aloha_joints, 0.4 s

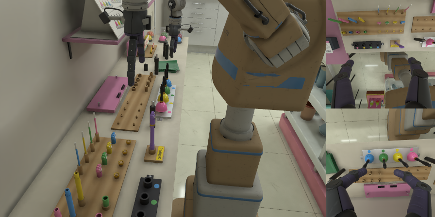R joints 122 67 -124 130 -79 6 65, 282 -393 235, 1 0 -100, 10 100 0, 60, tips 0 -39 138, 0 38 138. L joints 135 30 -106 110 -84 38 -103, 342 225 409, 0 0 -100, 0 -100 0, 126, tips 0 75 146, 0 -74 147. Torso joints 626. Base. Camera 216 854 677, 7 -85 -52, -99 -10 3
[2.349, 0.516, -1.853, 1.924, -1.461, 0.664, -1.793, 1.00, 0.000, 0.075, 0.146, 0.000, -0.074, 0.147, 2.129, 1.177, -2.168, 2.264, -1.372, 0.097, 1.133, 0.48, 0.000, -0.039, 0.138, 0.000, 0.038, 0.138, 0.626, 0.000, 0.000, 0.000]

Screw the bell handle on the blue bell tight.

done
